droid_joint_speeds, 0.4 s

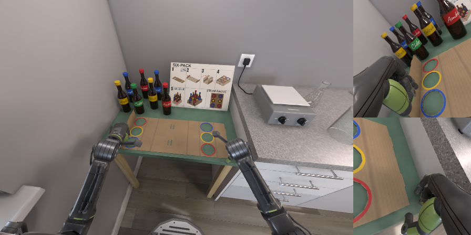R joints 14 19 -24 107 -8 -99 65, 456 -235 9, -4 5 -100, 72 -69 -7, 27, tips 16 18 106, 16 76 108, 6 44 74, -10 40 66, -22 39 59. L joints -3 17 1 122 -4 -61 23, 486 300 92, 40 10 -91, -89 -21 -41, 0, tips 21 -44 80, 17 -48 124, 6 -43 75, -10 -40 66, -22 -39 60. Torso joints 454. Base. Head 6 45. Camera 103 8 626, 70 8 -71, 11 -99 0

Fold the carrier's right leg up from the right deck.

[0.00, 0.00, 0.00, 0.00, 0.00, 0.01, 0.00, 0.71, 0.000, 0.000, 0.000, 0.000, 0.000, 0.000, 0.000, 0.000, 0.000, 0.000, 0.000, 0.000, 0.000, 0.000, 0.000, -0.15, -0.16, -0.08, -0.47, -0.29, 0.60, 0.15, 1.00, 0.000, 0.000, 0.000, 0.000, 0.000, 0.000, 0.000, 0.000, 0.000, 0.000, 0.000, 0.000, 0.000, 0.000, 0.000, 0.001, 0.000, 0.000, 0.000, 0.00, 0.00]
